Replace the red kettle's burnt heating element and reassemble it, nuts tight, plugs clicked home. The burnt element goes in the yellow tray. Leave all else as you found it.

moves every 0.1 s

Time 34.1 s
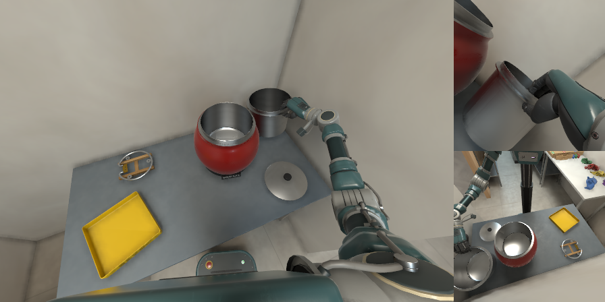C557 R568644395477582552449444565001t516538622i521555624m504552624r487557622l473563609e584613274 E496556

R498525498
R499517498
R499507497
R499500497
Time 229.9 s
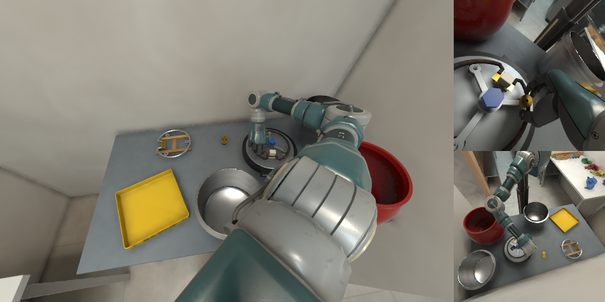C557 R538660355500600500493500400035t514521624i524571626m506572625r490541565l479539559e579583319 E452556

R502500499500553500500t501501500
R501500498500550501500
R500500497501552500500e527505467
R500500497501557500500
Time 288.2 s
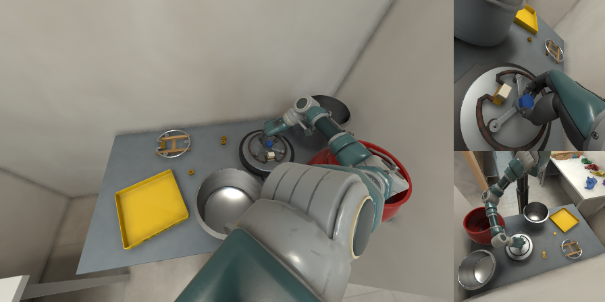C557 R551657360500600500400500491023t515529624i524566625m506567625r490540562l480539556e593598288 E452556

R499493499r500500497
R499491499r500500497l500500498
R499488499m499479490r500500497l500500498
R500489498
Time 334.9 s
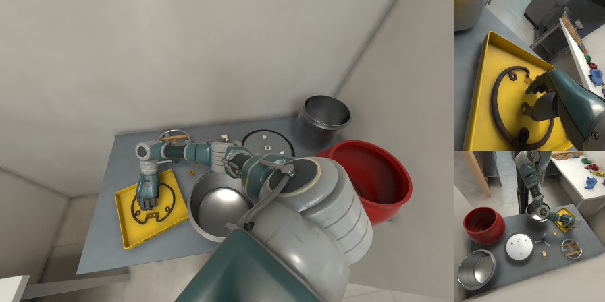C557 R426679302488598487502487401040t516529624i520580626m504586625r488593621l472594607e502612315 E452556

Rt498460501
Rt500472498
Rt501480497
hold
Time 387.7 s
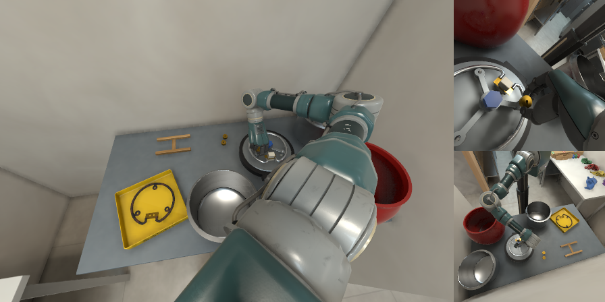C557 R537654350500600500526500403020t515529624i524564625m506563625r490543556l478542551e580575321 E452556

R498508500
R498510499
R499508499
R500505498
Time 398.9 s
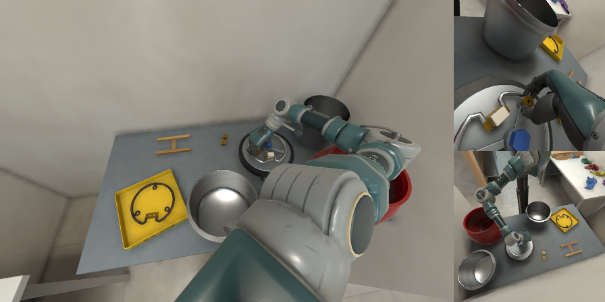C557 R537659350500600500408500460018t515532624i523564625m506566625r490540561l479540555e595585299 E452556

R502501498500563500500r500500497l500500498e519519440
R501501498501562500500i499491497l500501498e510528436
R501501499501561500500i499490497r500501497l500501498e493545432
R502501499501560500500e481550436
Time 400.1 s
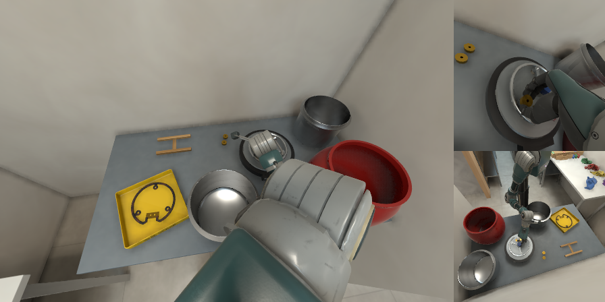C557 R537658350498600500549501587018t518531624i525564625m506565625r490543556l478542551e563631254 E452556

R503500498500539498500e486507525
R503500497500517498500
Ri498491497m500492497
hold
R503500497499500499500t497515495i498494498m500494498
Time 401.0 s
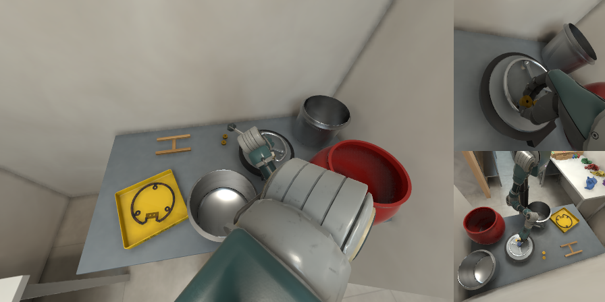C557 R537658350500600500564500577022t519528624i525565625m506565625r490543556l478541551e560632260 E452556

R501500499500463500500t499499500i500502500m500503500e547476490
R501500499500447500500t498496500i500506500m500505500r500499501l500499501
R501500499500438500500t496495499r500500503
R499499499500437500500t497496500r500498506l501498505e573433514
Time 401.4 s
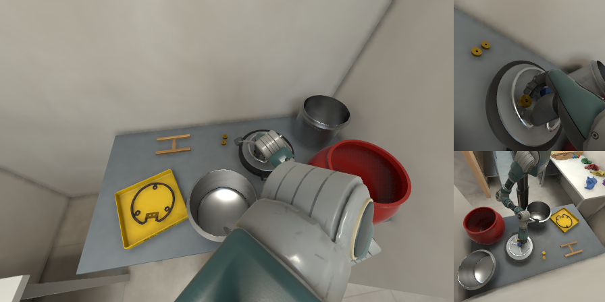C557 R537659351500600499505501600031t517524624i525570625m506570625r490543557l478541552e582618258 E452556

R498499499501442501500i499501500m500501500r500499503l501499504
R498499500501448501500r500497504
R498499500500453501500r500498504l500500502
R498499500500458500500
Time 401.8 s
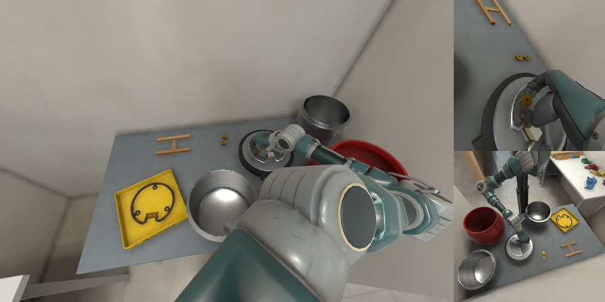C557 R537659350500600500436501577034t515522625i524571625m506571625r490540563l478540556e603589272 E452556

R498499501500461500500l500500502e507463537
R498499501500462500500r500501501e495502518
R498499500500458501500r500501501l501500502e485533507
R498499499500453501500e479540512
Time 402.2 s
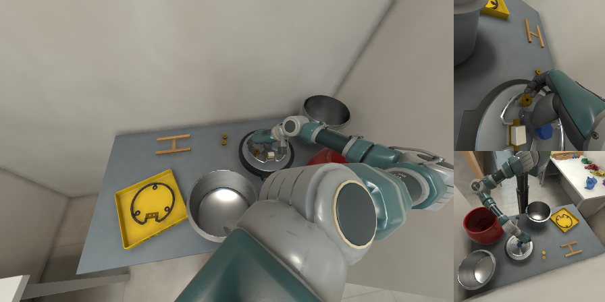C557 R537659351501600500405501531034t515522625i524571625m506571625r490540565l478539558e602585281 E452556

R497499499500448501500r500500501
R497499500500442500500l500500501
R498499501500439500500
R499499501500438499500
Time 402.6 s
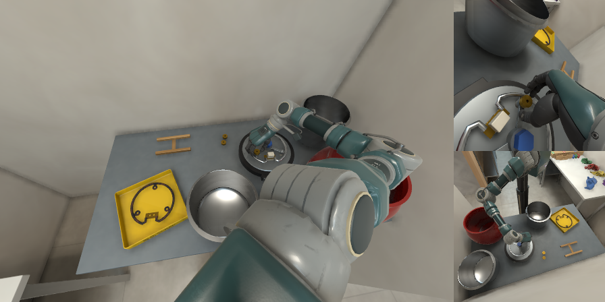C557 R536659350499600500411500455034t515522625i524571625m506571625r490540566l479539559e594588297 E452556

R499498500500438499500t500506500i500496500m500495500
R499498500500438499500
R500498500500452499500t500506500i500496500m500495500
R501499500500476500500t500505500i500495500m500495500
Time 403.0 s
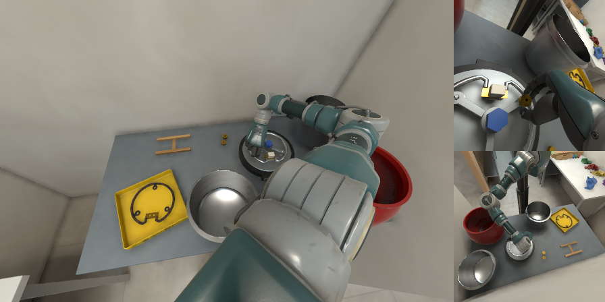C557 R536658351500600500472500404025t515527625i524569626m506566625r490540566l479539559e584582315 E452556

R502500498500499500500t500503499i500497499m500499499
R502500498500513500500t500508497i499494498m500497498r500500498l500500498
R502501499500529500500t501514495i499491497m500493497r500500497
R501501498500546500500t502517494i499489497m499491496r500500497l501500497
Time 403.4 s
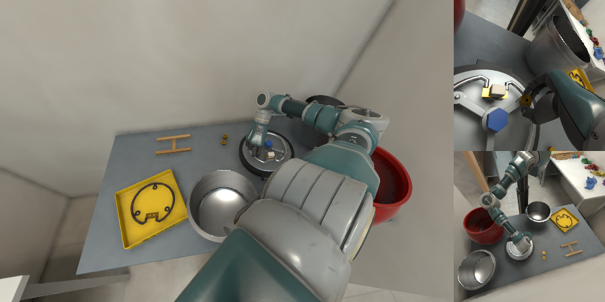C557 R536658351500600500460500409019t515532623i524568625m506565625r490540564l478539558e586582313 E452556

R501500497501558500500r500500497
R501500497501562500500t503516495m499491497r500500497l501501498
R501500497500563500500r500500497l501501498
R501501497500564500500m500493498r500500497l500500498e521515442
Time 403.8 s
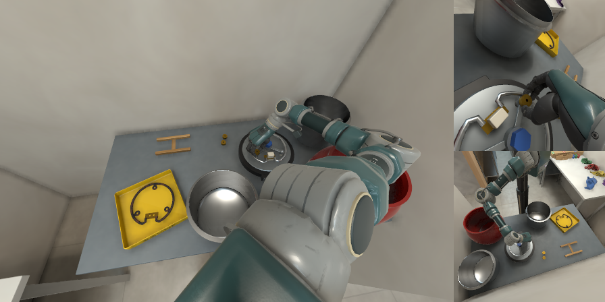C557 R536658350500600500405500468018t514532623i524566625m505563624r490540561l479540555e596588294 E452556

R500501497500562500500t504518494r500500497l500500498e515515442
R500500497501559501500e499536436
R500501498501558501500t505518494r500501498l500501498e481555434
R499501498501558500500e470555441
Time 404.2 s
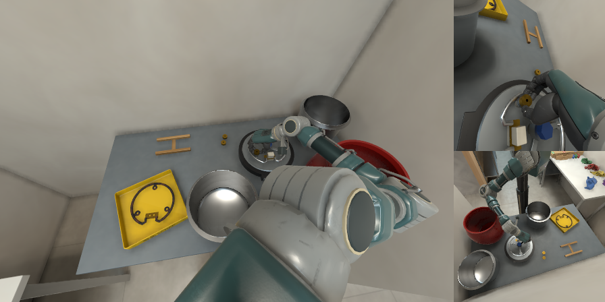C557 R537658350500600500408500540018t513532623i524566625m505563624r490540558l479540553e596601269 E452556

R498501498500558500500e462550452
R498501499500559500500r499501499l500501499
R498501499500560500500e435554470
R497501500500559499500e430548483
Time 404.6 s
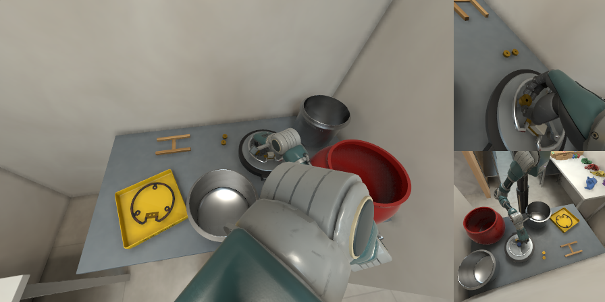C557 R537658350499600500476500597018t514532623i524566625m506563624r490541557l478542551e577621254 E452556

R497501500500558499500i498490497r500502499e441535499
R497501500500560499500e460521517
R497500501500560499500e471514531
R498500501501543499500e482508529
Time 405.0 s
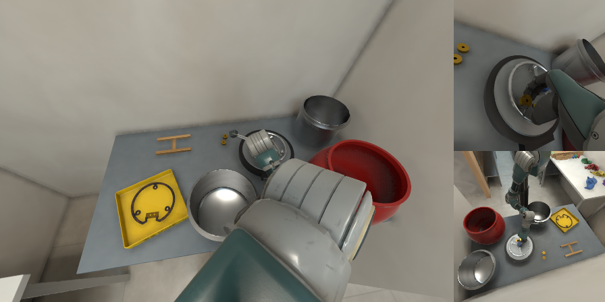C557 R537659350499600499554501584018t514532623i524566625m506563624r490543556l478542551e559632258 E452556

R499500501501520499500
Rt507518494i498491498
R499500501500501500500
hold
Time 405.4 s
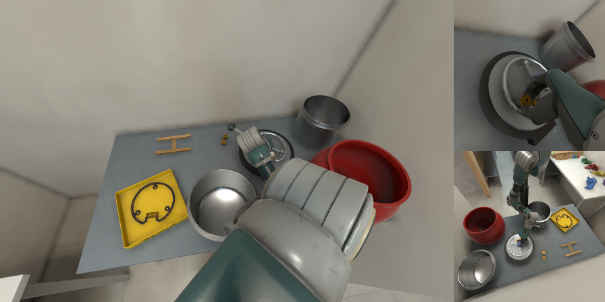C557 R536658350500600500568500573018t515531623i523566625m505563624r490543556l478542551e557633261 E452556

R499500501t504516495i499492498m500495498
Rt502507498i500497499m500498499
R500500500500498500500t499500500i500501500m500501500
R500500499500491500500t500499500
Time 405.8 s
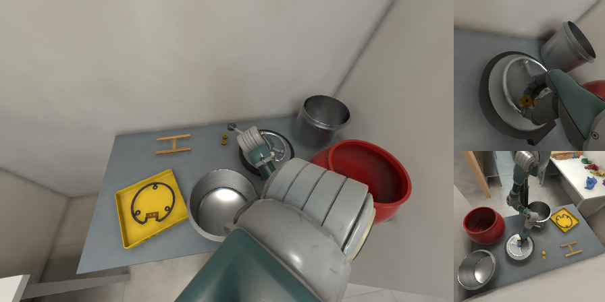C557 R537658350499600500567501574021t514530624i523567625m505563624r490543556l478542551e558633261 E452556

R500500499501482500500t500499500i500502500m500502500
R501500500501466500500t500498500i500502500m500503500e544478489
R501500500500450500500t500496500i500504500m500506500
R501500499500441500500t500494500m501506500r500500503l500500503e575447498
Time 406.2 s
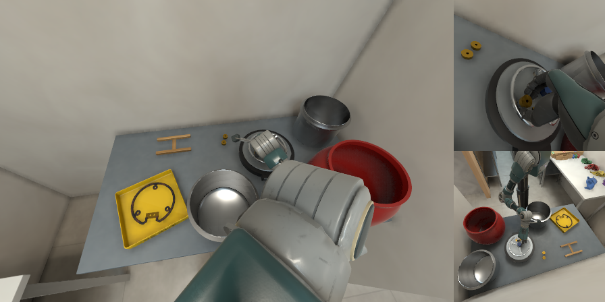C557 R537659350500600499519501598029t515526624i523570625m505568624r490543556l478542551e573625257 E452556

R501500499500438500500t500494500i500501500m501504501r500499504l500498505
R500499499501442501500t500497500r500498507l500499503
R499498500501447501500r500499504l501498504
R499498500500453501500r500500503
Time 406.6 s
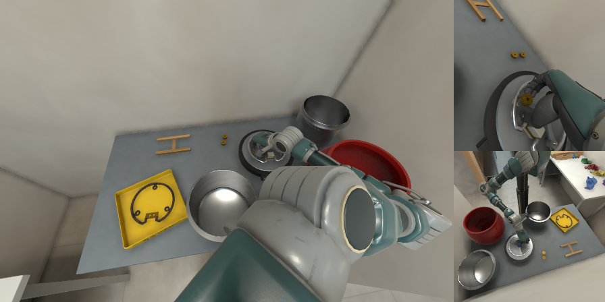C557 R537659350501600500444500583034t514522624i523571625m506571625r490541563l478540557e599598265 E452556

R499499500500458501500r500500502l501499503
R499500501500462501500r500500502e510456540
R499499501500464500500i500501500l500500502e498492522
R499498500500461500500r500499501e487526510
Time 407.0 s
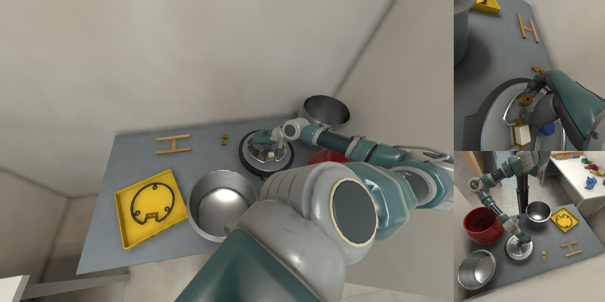C557 R537659350501600500410501543035t514522624i523571625m506571625r490541565l479539559e605580280 E452556

R498498499500455501500r500499501e480541509
R497499499500449501500e478528525
R497499500500444500500
R498499501500440500500
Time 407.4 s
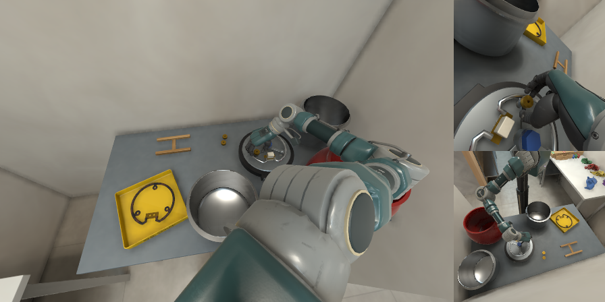C557 R536659350500600500404500471035t514522624i523572625m506571625r490540566l479539560e597590289 E452556

R499499501500438500500
R499499501500438499500t501503500i500497500m500496500
R499498500500438499500t501509500i500491500m500495500
R501498500500445499500i500496500m500495500
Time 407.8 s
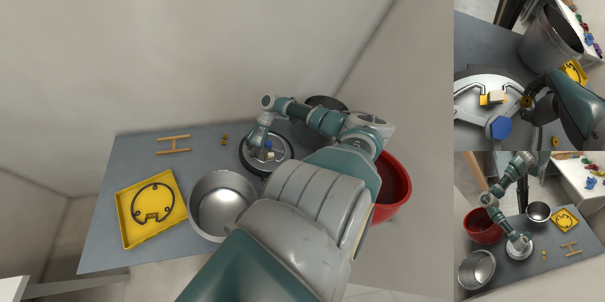C557 R536659350500600500460500408025t515527624i524567625m506567625r490540566l479539560e587584311 E452556

R501498500500468500500t500503500i500495500m500495500
R501499499500492500500t500498501i500499500m500499500
R501500498500510500500t500506499i499494499m500496498r500500499l500500499
R501501498500524500500t501515495i499491497m500492496r500500497l501500497
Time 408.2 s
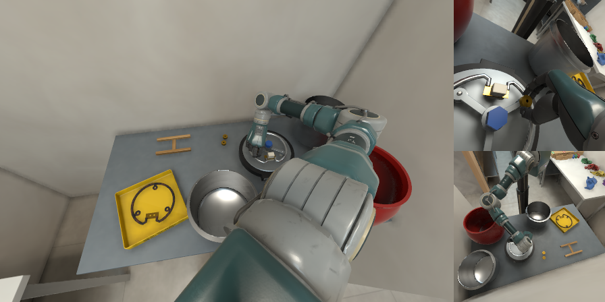C557 R536659350500600500468500405022t515529624i523566626m506566625r490540565l478539559e584583315 E452556

R501501498501541500500t502520493i499489496m500490495
R500500498501555500500t502514496i499492498m499491497r500500497l501501497
R500500497500561500500t502515495i498491498m499491497r500500497l501500497
R501500498500562500500t502517495m499490497l500500498e525517447
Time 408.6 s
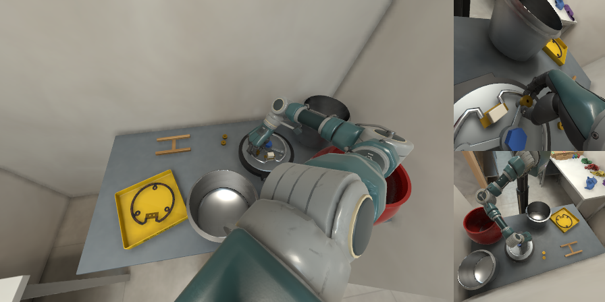C557 R536659350500600500412500453020t515530624i523564625m506565625r490540561l479539555e593586301 E452556

R501501498500562500500t502518494r500500497l500500498
R501501498501562500500i499491497l500500498e516517441
R501501498501560500500t502517494r500501497l500501498e504530438
R500501498500557500500e485549436
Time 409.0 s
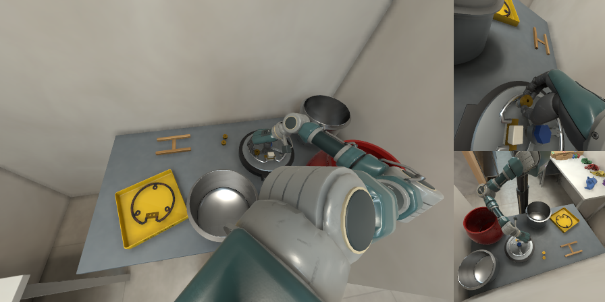C557 R537658350500600500407500536019t515531623i524565625m506566625r490541558l479540553e600594277 E452556

R500501498500556500500e473554441
R499502498500557500500t502516495r499501499l500501499
R499502499500558499500e454550459
R499501499500559499500
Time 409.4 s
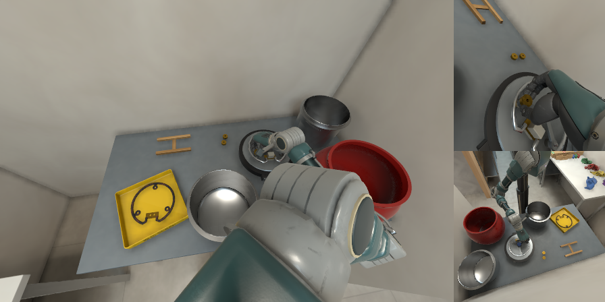C557 R537659350499600500461500592019t517531623i524566625m506565625r490542557l478541552e586614257 E452556

R499501499500559499500t500516495i498489497m500490496r500501499l500501499e432550480
R499501499500558499500e437539495
R499501499499558499500e458524514
R499501499499560499500e473514531
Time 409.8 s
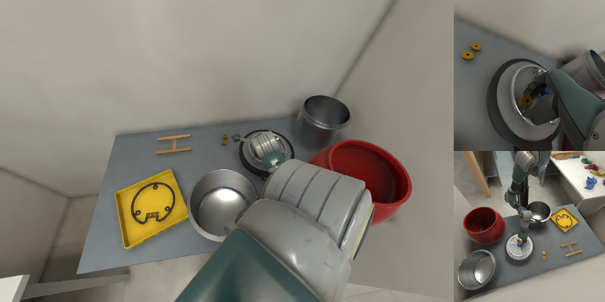C557 R537658350499600500541500591019t516531624i524565625m506565625r490542556l478542551e563630253 E452556

R500500499500548499500e480509531
R500500499500526499500
hold
hold
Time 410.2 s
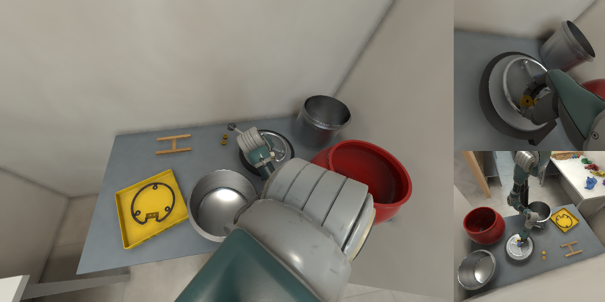C557 R537658350499600501569500572019t516530624i524564625m506564625r490542556l478542551e557633260 E452556

R501500499499498499500t500514496i499494498m500494498
R501500499499496499500t500505499i500498499m500498499
R501500499500489500500t500499500i500501500m500501500
R501500499500479500500t500499500i500501500m500501500e528488493
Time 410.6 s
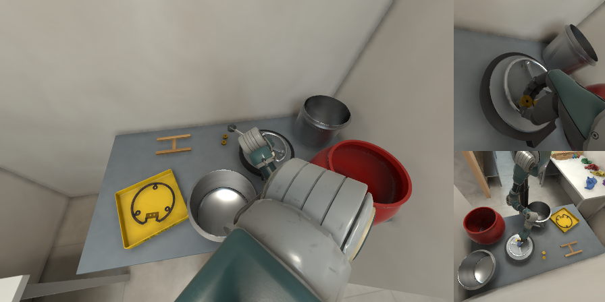C557 R537658350500600500562500578023t517528624i524566625m506565625r490542556l478542551e559632260 E452556

R501501499500462500500t499499500i500502500m500502500
R501501500500446500500t499499500i500502500m500503500e568459492
R501500499500438500500t499496500i500505500m500505500r500499501l500499501
R500499499500437500500r500497503l500500503
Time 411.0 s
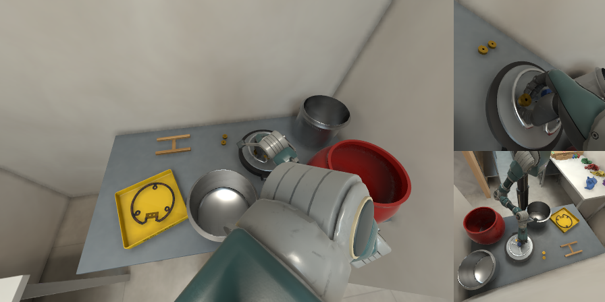C557 R537659350501600499495501600030t516525624i524570625m506569625r490542557l478542552e582618257 E452556

R498498499500442501500t499496500r500498506l500499504
R497498500500447502500l501498506
R497498500500452502500m500501500r500500503
R497499500501457501500r500500502l500500502
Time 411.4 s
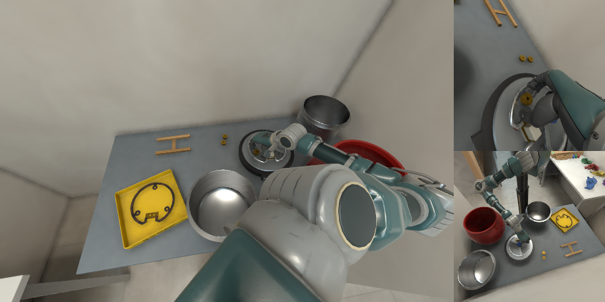C557 R537659350501600499431501572034t515522624i524572625m506571625r490540562l478540558e603590270 E452556

R498499501501461500500r500500502l500500502e508461539
R498499501500462500500r500500502e495499522
R498498501500458501500r500500502l501499502e485530510
R497498500500453501500r500500502e478539514
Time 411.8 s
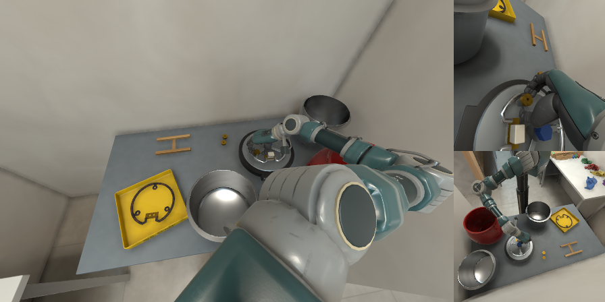C557 R537659350500600500403500523034t515522624i524572625m506571625r490540565l479539560e603585281 E452556

R498499499500448501500
R498499500500442500500
R498499501500439500500
R498499502500438499500
